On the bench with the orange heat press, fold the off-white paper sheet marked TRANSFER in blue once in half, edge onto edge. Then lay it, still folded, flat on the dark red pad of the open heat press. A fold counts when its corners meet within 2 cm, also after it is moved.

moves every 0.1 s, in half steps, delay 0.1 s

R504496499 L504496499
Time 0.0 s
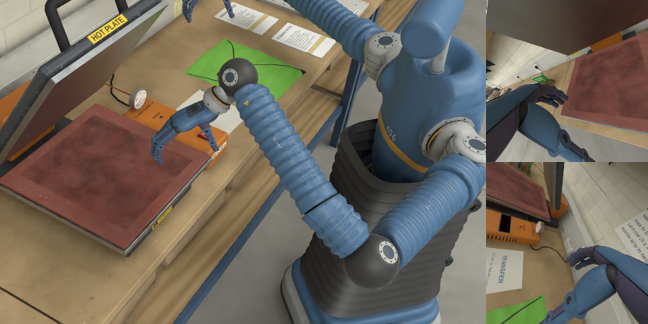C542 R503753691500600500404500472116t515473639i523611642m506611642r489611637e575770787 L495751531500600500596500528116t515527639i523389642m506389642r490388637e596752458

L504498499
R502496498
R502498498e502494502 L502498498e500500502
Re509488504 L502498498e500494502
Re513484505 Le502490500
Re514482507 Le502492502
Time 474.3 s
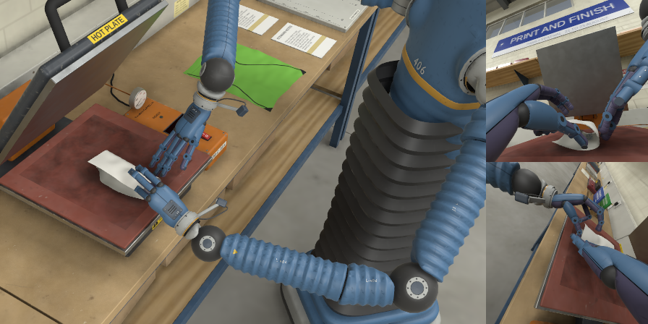C542 R501786568513598512427517434029t562620584i527661611m504668623r481663612e523711700 L470781534442525577554583514056t515494644i523423643m506423642r491469571e631788471

R523494522 Lt499505499
R528490527
R531486530
R523490522
hold
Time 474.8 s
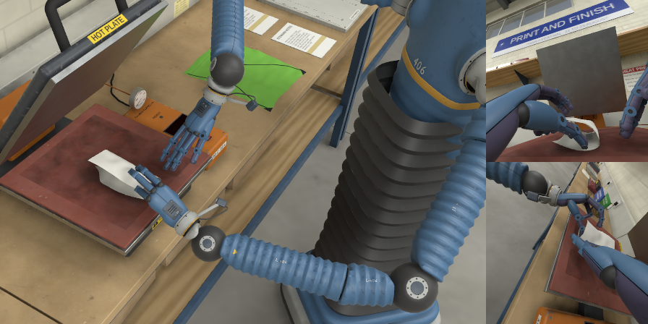C542 R508785574512599512427517434029t562620584i527661611m504668623r481663612e525710707 L470781534442525577554583514057t515495644i523423643m506423642r491469571e631788471

hold
Lt499504499
R502496502
hold
Lt498503499
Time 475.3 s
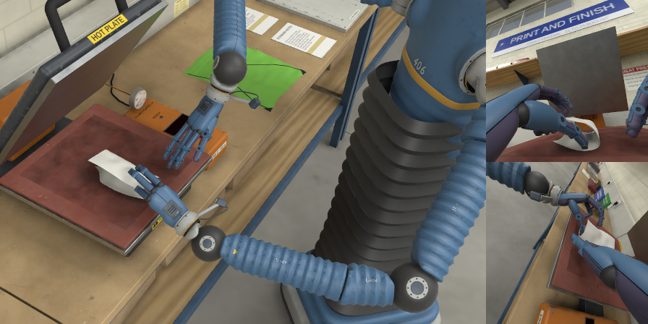C542 R508785574513598512427517434029t562620584i527661611m504668623r481663612e525710707 L470781534442525577554583514057t515495644i523423643m506423642r491469571e631788471

hold
hold
L503494504
L502490502
L504488499
L507486496t500501500
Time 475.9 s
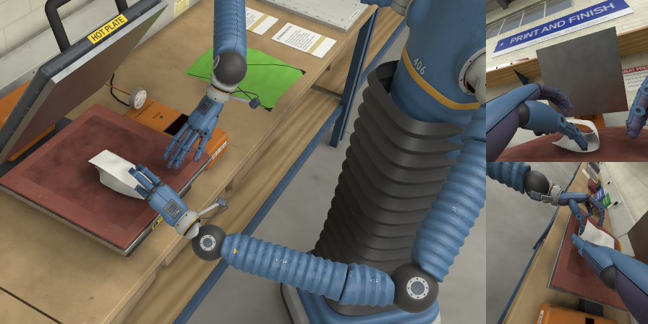C542 R508785574513598512427517434029t562620584i527661611m504668623r481663612e525710707 L470780534442525577554583514059t514496643i523423643m506423642r491469571e631787471

L513486493t501498500
L519486484
L527488474
L530488467
L531488465
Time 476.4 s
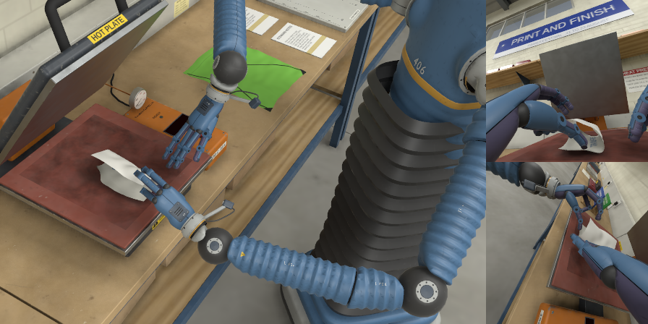C542 R508784574513598512427517434029t562620584i527661611m504668623r481663612e525710707 L475778529441525577554583514056t515494644i523423643m506423642r491469571e635786467

L525488454498498502500
L516488437497496507500t500501500
L507490425496494509500
L502490420496494511500
L500492443497496507500
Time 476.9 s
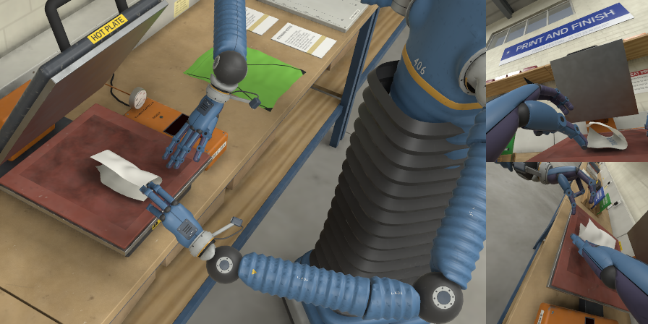C542 R508784574513598512427517434029t562620584i527661611m504668623r481663612e525710707 L478776513438524575549586514057t515494644i523423643m506423642r491469571e642783462

L501494477
R501496504
hold
hold
hold
hold
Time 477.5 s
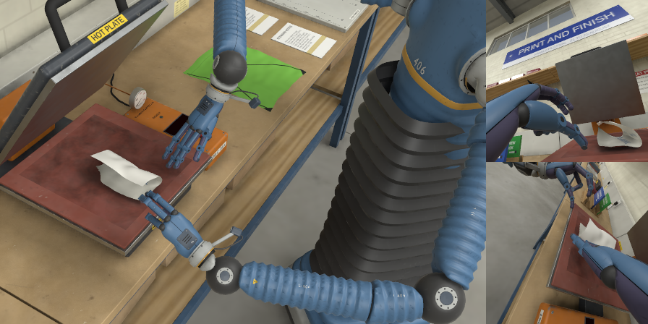C542 R508784574513598512427517434029t562620584i527661611m504668623r481663612e525710707 L478776507436523574548587514057t515494644i523423643m506423642r491469571e642783461

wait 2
R486494503504490497500 L490468529498500498500
R471494506507480492500 L478442552495498495500
R464492505509474492500e496490482 L470436560492498493500
R464492505509476492500 L469448558495500495500
R470492502507480494500 L466468552497500496500
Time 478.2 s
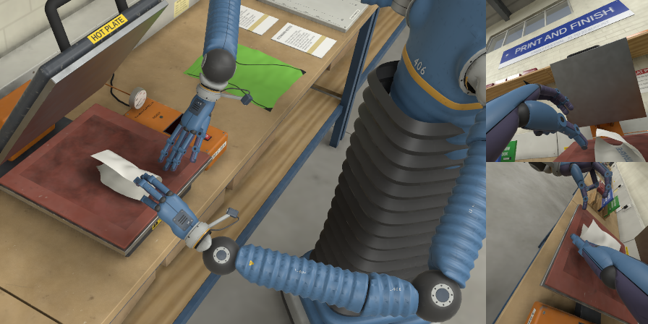C542 R502784575515597519438524425029t562620584i527661611m504668623r481663612e524708704 L473766517437527572550586512057t515494644i523423643m506423642r491469571e636777460

R473494499505484495500 L463484547
R483496495504490497500 L467498538
R489498494 L476506530
R492498493 L488510519
R492500493 L498508509
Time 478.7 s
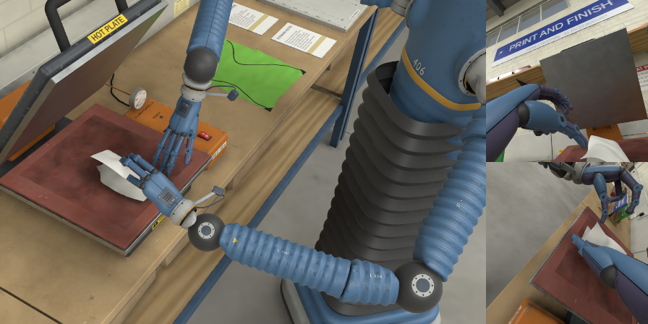C542 R497783574516596524447529420029t562620584i527661611m504668623r481663612e524709701 L465765526437529572552585511057t515494644i523423643m506423642r491469571e628777464

L503504504
hold
hold
hold
R500496498 L501498506500508500500
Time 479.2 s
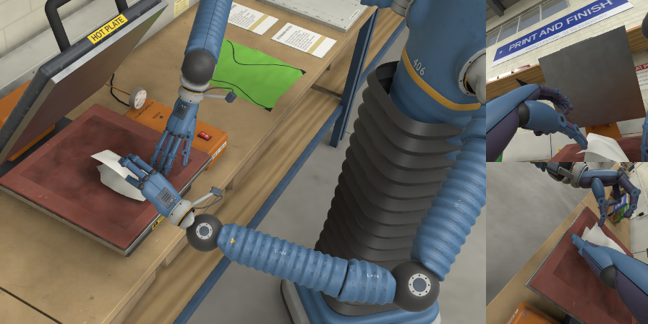C542 R496784573516596524447529420029t562620584i527661611m504668623r481663612e523709699 L465767527437529572551585511057t515494644i523423643m506423642r491469571e628779466

R499496494 L500500508500514500500
R498496492 L501502506498510500500
R497498495 L503504505
R500496498 L505508505500502500500
L503508505
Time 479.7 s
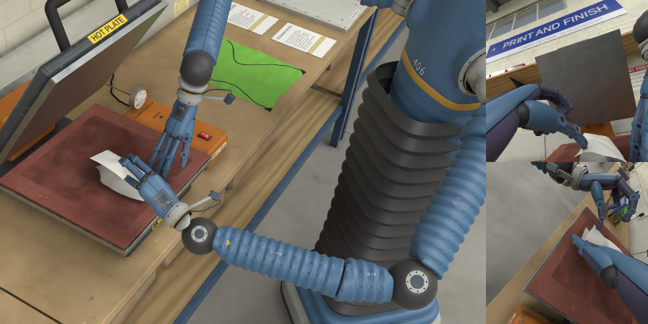C542 R495784571516596524447529420029t562620584i527661611m504668623r481663612e523709697 L465769528442529576552585507057t515494644i523423643m506423642r491469571e626776465

L503508505
L504506507
L504506507
L503506505
L503502504
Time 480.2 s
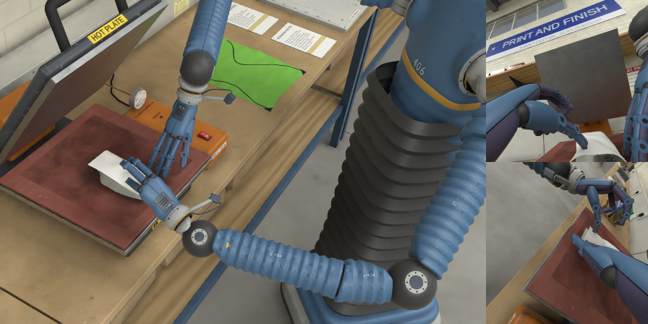C542 R495784571516596524447529420029t562620584i527661611m504668623r481663612e523709697 L466772529443529577552585507057t515494644i523423643m506423642r491469571e626778466

hold
hold
hold
R503496505
R504496507
R504496507
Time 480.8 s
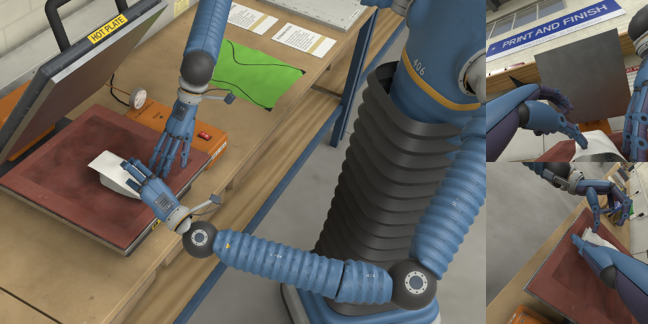C542 R495784571516596524447529420029t562620584i527661611m504668623r481663612e523709698 L466772529443529577552585507057t515494644i523423643m506423642r491469571e626778466

R506498509
R506496509
R508496511
R509494512
R510496516
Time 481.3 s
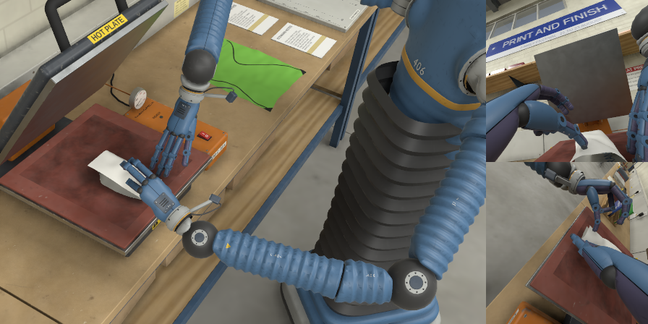C542 R497784573516596524447529420029t562620584i527661611m504668623r481663612e523709700 L466772529443529577552585507057t515494644i523423643m506423642r491469571e626778466

R509496514
R506496511
hold
hold
hold
R500496500502500500500 L498496498
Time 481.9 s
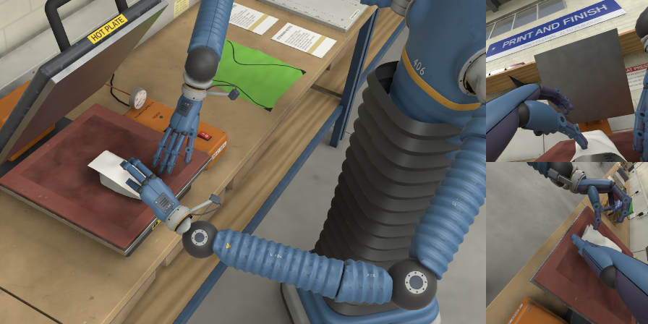C542 R498783575516596524447529420029t562620584i527661611m504668623r481663612e524709702 L466772529442529577552585507057t515494644i523423643m506423642r491469571e626778466

R500494498 L494498493
R497492496502498498500 L494498489
R495492497504498497500 L494500489
R497494496 L494502491
R497494496502498500500 L494504493
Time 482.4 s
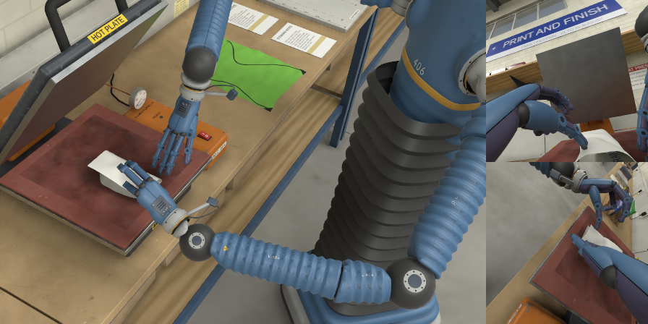C542 R497783574517595527448532421029t562620584i527661611m504668623r481663612e523708699 L464772526443529577552585507057t515494644i523423643m506423642r491469571e625777466

R497494496504498497500 L495504495
R497492496 L497504495
R497494496502498500500 L497506495
R498494498502498500500 L497506496
R498494498504500497500 L500504498
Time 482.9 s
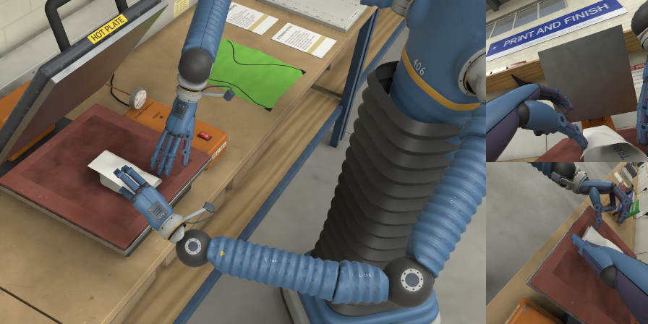C542 R496782573518594529450534421029t562620584i527661611m504668623r481663612e523708696 L462775524443529577552585507057t515494644i523423643m506423642r491469571e624777467

R497492496504500497500 L500504500
R497492496 L500504500
R497494496502498500500 L500504500
hold
R500496502 L501498504
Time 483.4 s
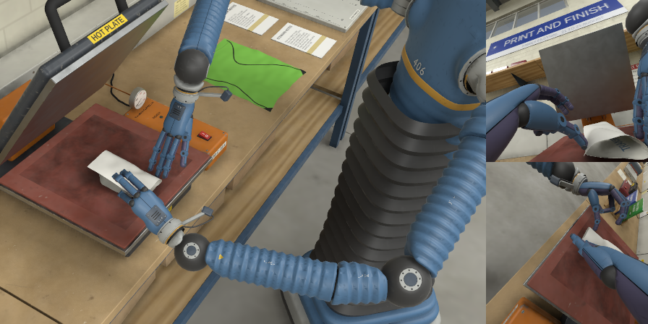C542 R495781571519593532451537421029t562620584i527661611m504668623r481663612e522707693 L462777523442529577552585507057t515494644i523423643m506423642r491469571e623778468

hold
L503496504
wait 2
L503494504
L503492504
L503490505
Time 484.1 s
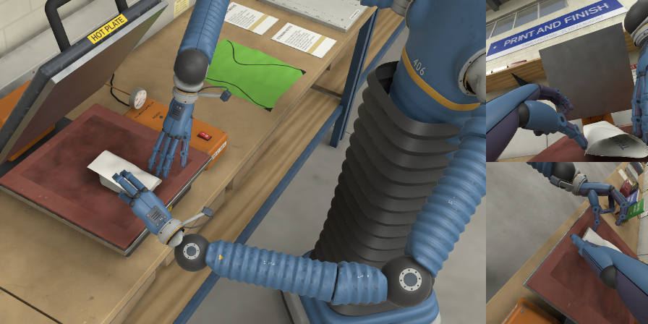C542 R494781571519593532451537421029t562620584i527661611m504668623r481663612e522707693 L462777523442529577552585507057t515494644i523423643m506423642r491469571e623778468

L504490507
L504492507
L504494507
L504494507
L506494507
